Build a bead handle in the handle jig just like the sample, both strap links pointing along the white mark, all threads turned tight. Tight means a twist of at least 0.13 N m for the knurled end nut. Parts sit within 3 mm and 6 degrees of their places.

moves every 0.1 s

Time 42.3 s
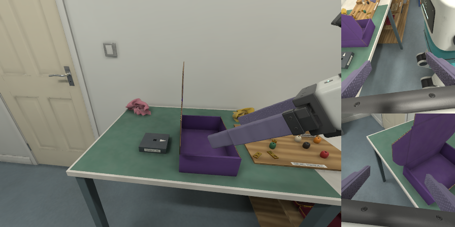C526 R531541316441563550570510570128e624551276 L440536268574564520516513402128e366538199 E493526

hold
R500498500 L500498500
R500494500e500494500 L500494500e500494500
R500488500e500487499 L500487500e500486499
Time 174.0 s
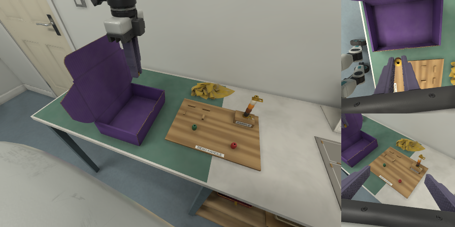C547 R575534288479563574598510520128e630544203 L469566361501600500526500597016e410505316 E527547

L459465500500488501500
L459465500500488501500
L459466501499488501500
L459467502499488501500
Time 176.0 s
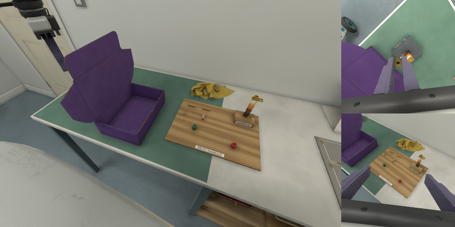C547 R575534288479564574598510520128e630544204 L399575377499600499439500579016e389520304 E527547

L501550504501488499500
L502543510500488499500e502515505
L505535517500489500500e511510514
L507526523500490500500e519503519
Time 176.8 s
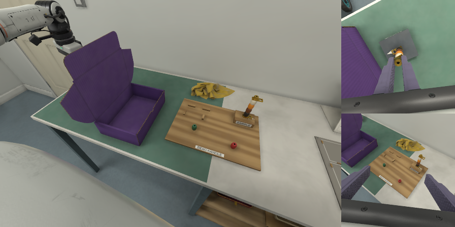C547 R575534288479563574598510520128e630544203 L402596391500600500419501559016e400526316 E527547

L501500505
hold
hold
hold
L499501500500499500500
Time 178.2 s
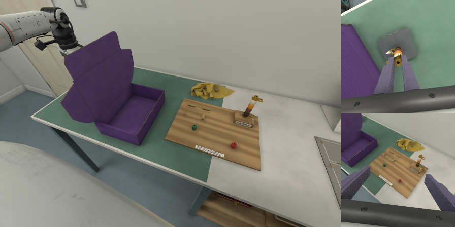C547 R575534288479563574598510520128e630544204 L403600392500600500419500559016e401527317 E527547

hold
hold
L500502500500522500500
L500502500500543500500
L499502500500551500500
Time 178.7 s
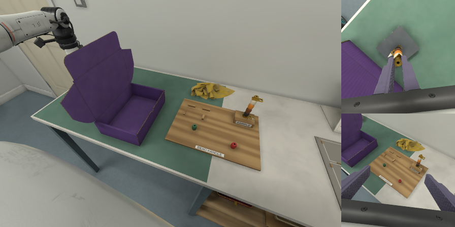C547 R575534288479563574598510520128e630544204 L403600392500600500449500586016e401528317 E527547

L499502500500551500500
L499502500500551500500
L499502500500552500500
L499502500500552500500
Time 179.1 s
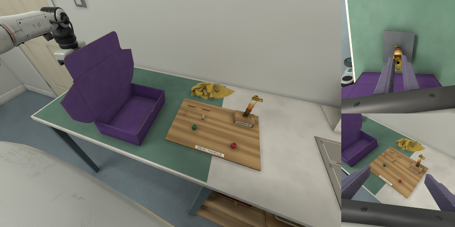C547 R575534288479563574598510520128e630544204 L403600392500600500524500597016e401529318 E527547

L499502500500551500500
L499502500500551500500e500498498
L500501500501552500500
L500501500501552501500
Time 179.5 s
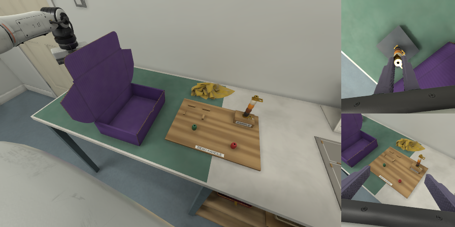C547 R575534288479563574598510520128e630544204 L403600392500600500585500552016e401528317 E527547

L499501500500551500500
L499501500500551500500
L500501500500551500500
L500501500500551500500
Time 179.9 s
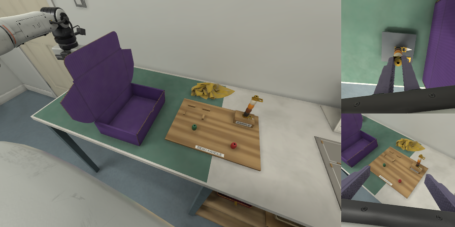C547 R575534288479563574598510520128e630544204 L403601392500600500597500477016e401529317 E527547

L500501500500551500500
L499501500500551500500
L499501500500551500500
L500501500500550500500e501498500
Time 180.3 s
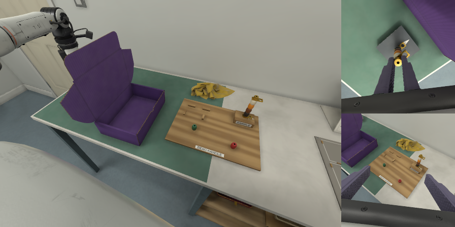C547 R575534288479563574598510520128e630544204 L403601392500600500554500416016e401530317 E527547

L500501500500547500500
L500501500500530501500
hold
L499501500500501500500
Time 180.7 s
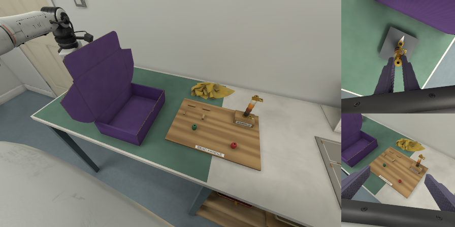C547 R575534288479563574598510520128e630544204 L403600392500600500521500402016e401529317 E527547

hold
hold
L500501500500500500511
hold
hold
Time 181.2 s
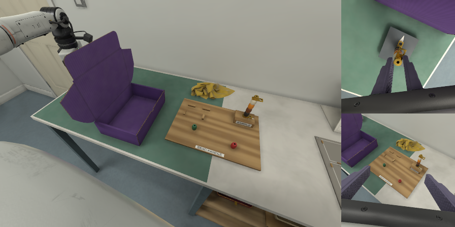C547 R575534288479563574598510520128e630544204 L403600392500600500521500402027e400529317 E527547

hold
L500500500500497500500
L500500500500479500500
L500500501500460500500
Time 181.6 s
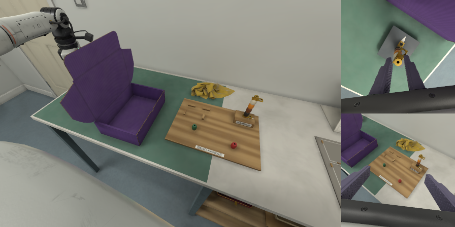C547 R575534288479563574598510520128e630544204 L403601392500600500542500409027e400529317 E527547

L500500501500452500500
L500499500500450500500
L500499500500450500500
L500500500500450500500
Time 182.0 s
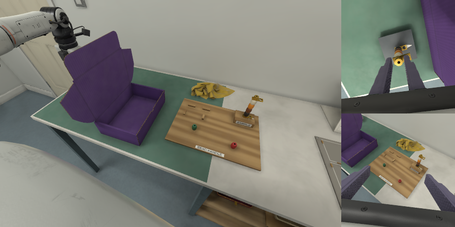C547 R575534288479563574598510520128e630544204 L403600392500600500593500462027e400529317 E527547

L500500500500450500500e500497500
L500500500500450500500
L501500500500450500500
L501500500500450500500
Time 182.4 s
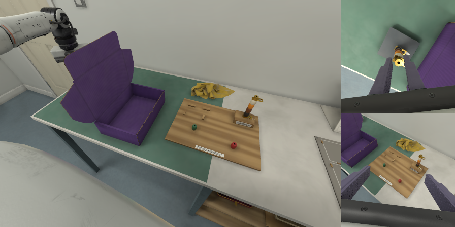C547 R575534288479563574598510520128e630544204 L403601392500600500593500537027e400529317 E527547

L500500500500450500500
L500500500500450500500
L500500500499450500500
L500500500500450500500e501497501
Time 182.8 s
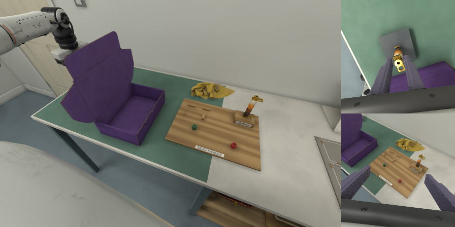C547 R575534288479564574598510520128e630544204 L403601392500600500542500591027e401529317 E527547

L500500500500450500500
L499499500500450500500
L500500500500450500500
L500500500500450500500
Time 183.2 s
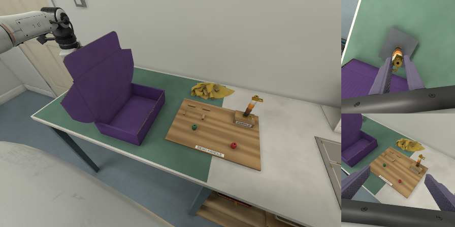C547 R575534288479563574598510520128e630544204 L403601392500600500467500595027e401528317 E527547

L500500500500450500500
L500499500500450500500e502496502
L500500500500451500500
L500500500500454500500
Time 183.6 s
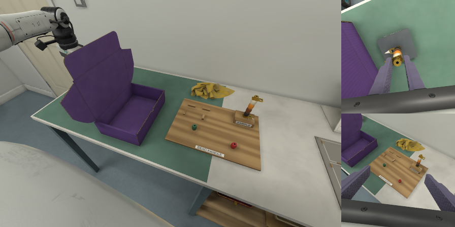C547 R575534288479563574598510520128e630544204 L403600392500600500412499547027e401527317 E527547

L500500499500471500500
L500500499500490500500
L500500500
L500500500500500499473
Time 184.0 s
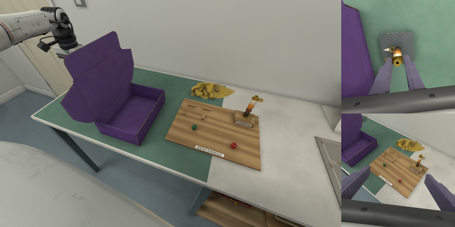C547 R575534288479563574598510520128e630544204 L403600392500600500405500531027e401527317 E527547

hold
L500500500
hold
hold
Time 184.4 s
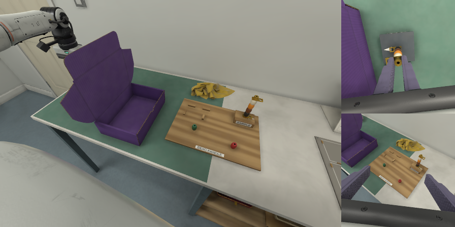C547 R575534288479563574598510520128e630544204 L403600392500600500405500531017e401527317 E527547

hold
L500500500500504500500
L500500500500521500500
L500500500500540500500
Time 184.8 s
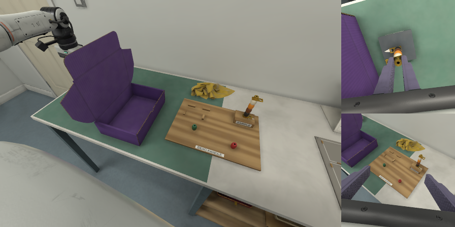C547 R575534288479563574598510520128e630544204 L403600392500600500414500551017e401527317 E527547

L500500500500548500500
L500500500500550500500
L500500500500550500500
L500500500500550500500
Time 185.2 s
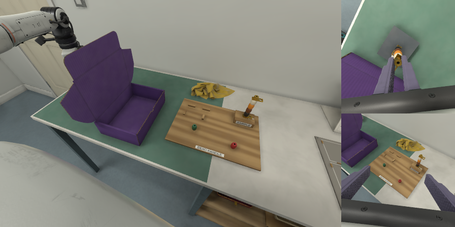C547 R575534288479563574598510520128e630544204 L403600392500600500473500596017e401528317 E527547

L500500500500550500500
L500500499500550500500e500497499
L500500499500550501500
L500500500500550501500
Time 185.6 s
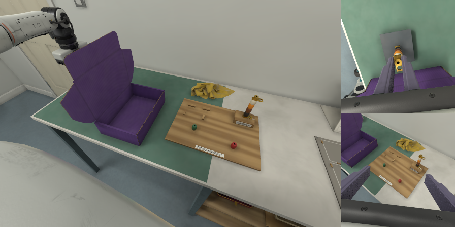C547 R575534288479563574598510520128e630544204 L403601392500600500547500588017e401528317 E527547

L499500500500550500500
L499500500500550500500
L499500500500550500500
L500500500500550500500
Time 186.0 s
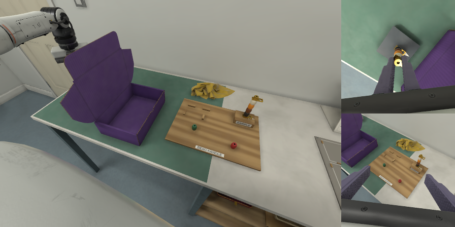C547 R575534288479564574598510520128e630544204 L403601392500600500595500532017e401529317 E527547

L500500500500550500500
L500500500500550500500
L500500500500550500500
L500500500500550500500
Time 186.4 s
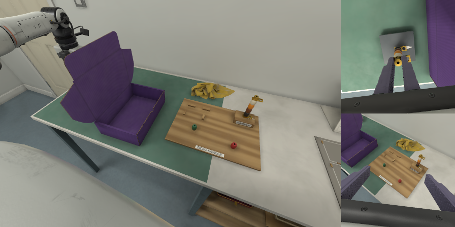C547 R575534288479564574598510520128e630544203 L403601392500600500590500457017e401530317 E527547

L499500500500550500500e500497498
L499500500501550500500
L500500500500550500500
L500500500500546501500
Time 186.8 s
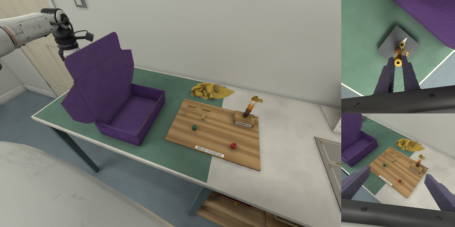C547 R575535288479563574598509520128e630544203 L403601392500600500537500407017e401530317 E527547

L500500500500529501500
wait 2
L500500500500500500500
hold
L500500500500500500510
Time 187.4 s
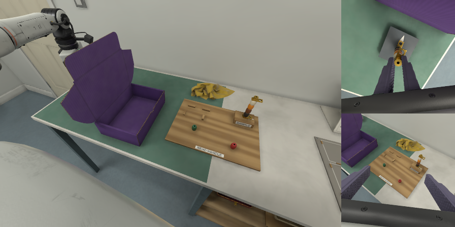C547 R575535288479563574598510520128e630544203 L403601392500600500521500402017e400530317 E527547

hold
hold
hold
L500500500500496500500
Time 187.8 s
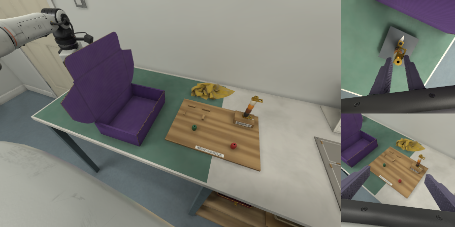C547 R575534288479563574598510520128e630544203 L403601392500600500521500402027e400530317 E527547

L500500500500479500500
L500500500500460500500
L500500500500452500500
L500500500500450500500
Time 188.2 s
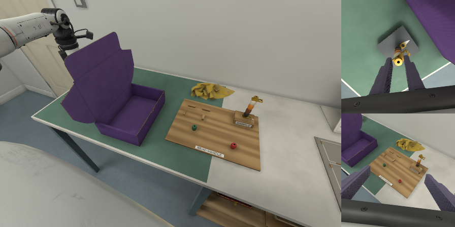C547 R575535288479563574598510520128e630544203 L403601392500600500572500431027e400530317 E527547

L500500500500450500500
L500500500500450500500e501496500
L500500500500450500500
L500499500500450500500
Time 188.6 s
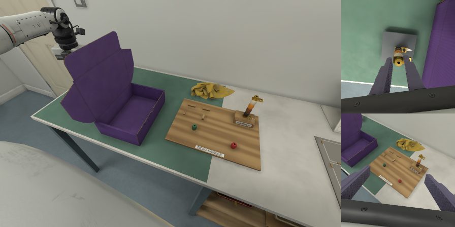C547 R575534288479564574598510520128e630544203 L403601392500600500600500500027e401529317 E527547

L500500500500450500500
L500501500500450500500
L500500500500451500500
L500500500500451500500
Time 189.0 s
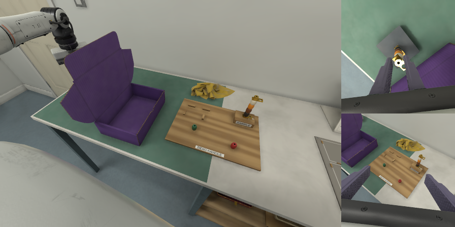C547 R575534288479563574598510520128e630544203 L403601392500600500573500568027e400529317 E527547

L500500500500450500500
L500500500499450500500
L500500500499450500500e503496500
L500500500500450500500
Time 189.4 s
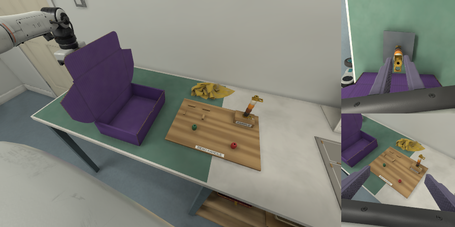C547 R575534288479564574598510520128e630544203 L403601392500600500505500600027e401528317 E527547

L500500500500450500500
L500500500500450500500
L500500500500450500500
L500500500500450500500
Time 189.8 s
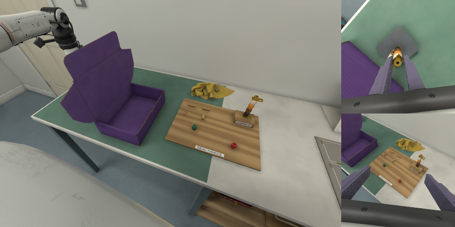C547 R575534288479564574598510520128e630544204 L403601392500600500435500576027e401528317 E527547

L500500500499450500500
L500500500499454500500
L500500500500471500500
hold
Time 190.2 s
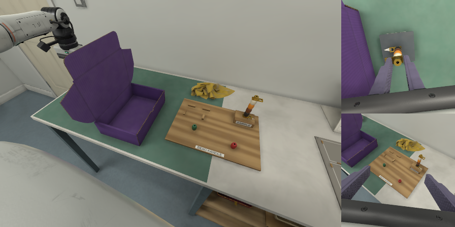C547 R575534288479563574598510520128e630544204 L403601392500600500405500531027e401528317 E527547

hold
L500500500500500500473
hold
hold
hold
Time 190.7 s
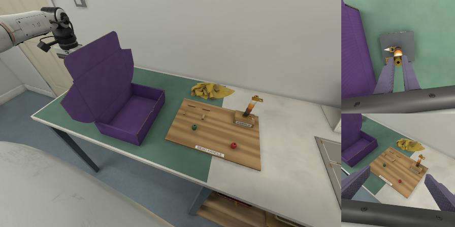C547 R575534288479563574598510520128e630544204 L403600392500600500405500531017e401528317 E527547

hold
hold
L500500500500504500500
L500500500500521500500
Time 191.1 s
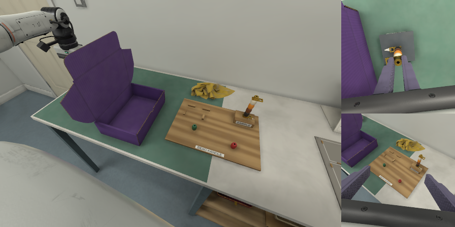C547 R575534288479563574598510520128e630544204 L403600392500600500407500537017e401528317 E527547

L500500500500540500500
L500500499500548500500e500497500
L500500499500550500500
L500500500500550500500
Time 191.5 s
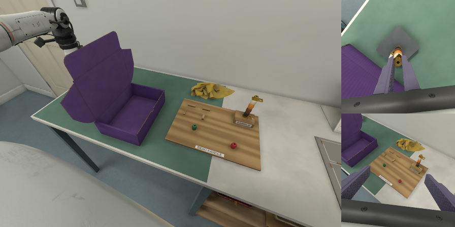C547 R575534288479563574598510520128e630544204 L403601392500600500455500590017e401527317 E527547

L500500500500550500500
L500500500500550500500
L500500500500550500500
L500500500500550500500
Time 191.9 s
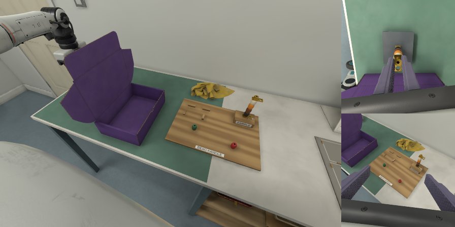C547 R575534288479563574598510520128e630544204 L403601392500600500529500596017e401528317 E527547

L500500500500550500500
L500500500500550500500
L499500500500550500500
L499500499500550500500
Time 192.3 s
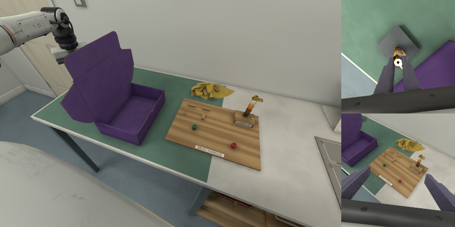C547 R575534288479563574598510520128e630544204 L403601392500600500587500549017e401529317 E527547

L500500499500550500500e499499498
L500500500500550501500
L500500500500550501500
L500500500500550500500
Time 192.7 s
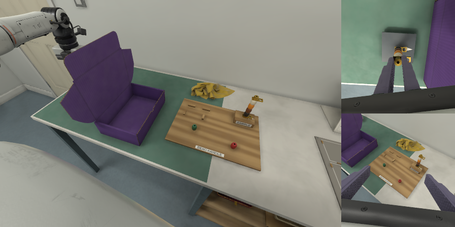C547 R575534288479564574598510520128e630544203 L403601392500600500597500475017e401529317 E527547

L499500500500550500500
L500500500500550500500
L500500500500550500500
L500500500500550500500e501497500
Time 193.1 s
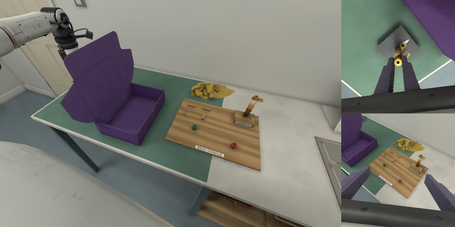C547 R575534288479563574598510520128e630544204 L403601392500600500553500415017e400530317 E527547

L500500500500546500500
L500500500500528500500
L500500500500510500500
hold
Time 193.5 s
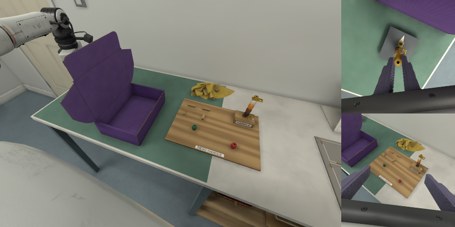C547 R575534288479563574598510520128e630544203 L403601392500600500520500402017e401530317 E527547

hold
L500500500500500500510
hold
hold
hold
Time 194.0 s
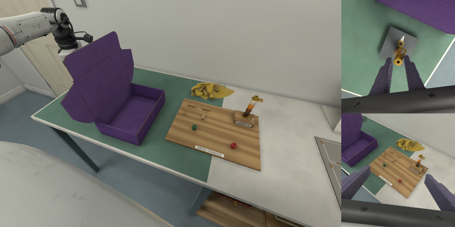C547 R575534288479563574598510520128e630544203 L403601392500600500520500402027e401530317 E527547

L500500500500496500500
L500500500500479500500
L500500500500460500500
L500500500500452500500
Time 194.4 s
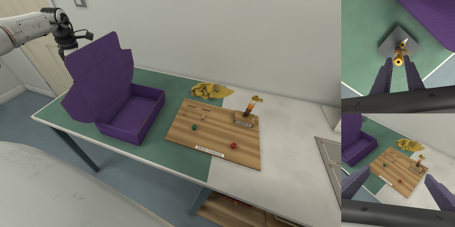C547 R575534288479563574598510520128e630544203 L403601392500600500558500418027e400530317 E527547

L500500500500450500500
L500500500500450500500
L500500500500450500500
L500500500500450500500
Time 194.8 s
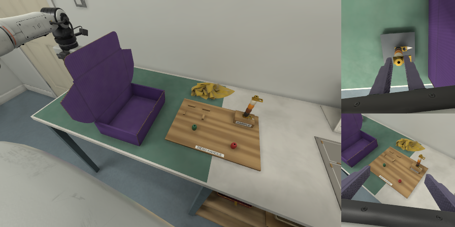C547 R575534288479563574598510520128e630544203 L403601392500600500598500481027e400530317 E527547

L500500500500450500500e501497501
L500500500500450500500
L501500500500450500500
L500500500500450500500
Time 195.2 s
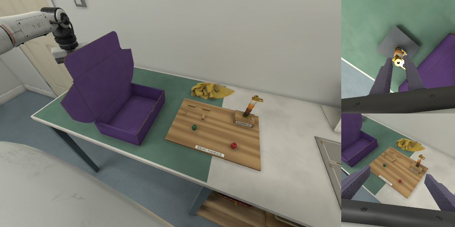C547 R575534288479563574598510520128e630544204 L403601392500600500584500554027e401529317 E527547

L500500500500450500500
L500500500500450500500
L500500500500450500500
L500500500500450500500e502495502
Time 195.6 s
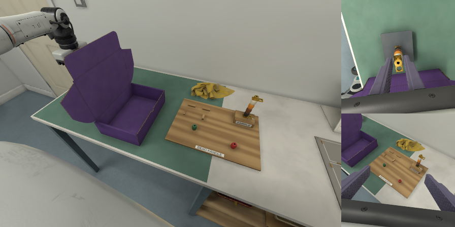C547 R575534288479563574598510520128e630544204 L403601392500600500524500597027e400529317 E527547

L500500500500450500500
L500500500500450500500
L499501499499450500500
L500500500500450500500
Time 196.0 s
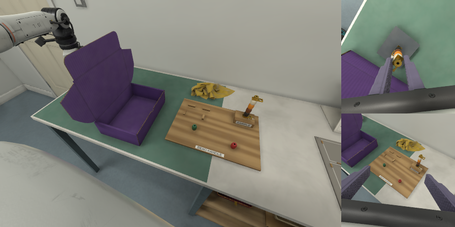C547 R575534288479563574598510520128e630544204 L403601392500600500450500587027e401528317 E527547

L501500500500450500500
L500500500500450500500
L500500500500454500500
L500500500500472500500
